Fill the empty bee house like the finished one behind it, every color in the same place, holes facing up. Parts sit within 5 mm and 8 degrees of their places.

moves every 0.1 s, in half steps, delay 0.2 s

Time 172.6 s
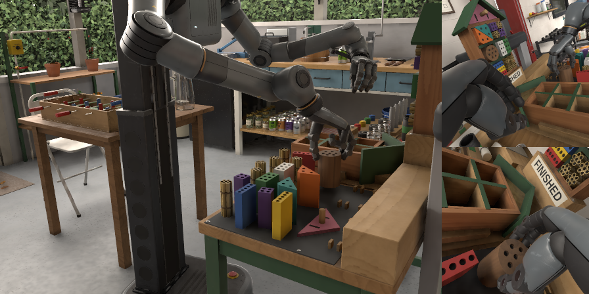C517 R565577504501600500599499513052t517513624i527582625m506581625r487541561e458504475 L609556592473585454481543588010t517466623i525440624m506440625r486440621e538533668

R538444576499500506500
R547470592499498506500e573520518
R549488598e580528528
R551492599500500503500
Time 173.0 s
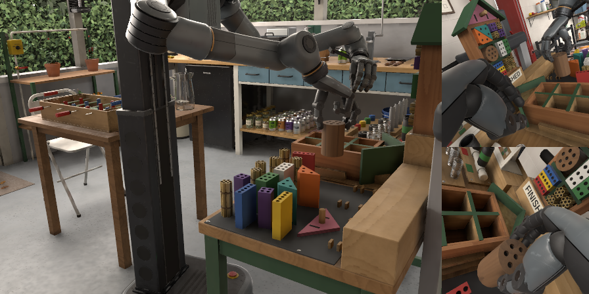C517 R571565516498600500599502513052t517513624i527582625m506581625r487542560e469504476 L609556592474585454481543588010t517466623i525440624m506440625r486440621e538533668

R548494596500500503500
R547494597500500503500
R541500586500500503500
R532508568
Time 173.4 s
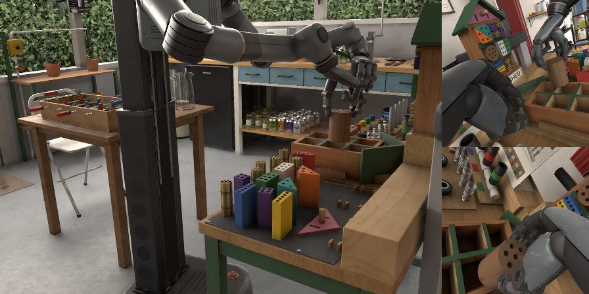C517 R582563537495600499599505514052t517513624i527582625m506581625r487542560e487511486 L609556592474585454481543588010t517466623i525440624m506440625r486440621e538534668

R521510542
R507506517
hold
hold
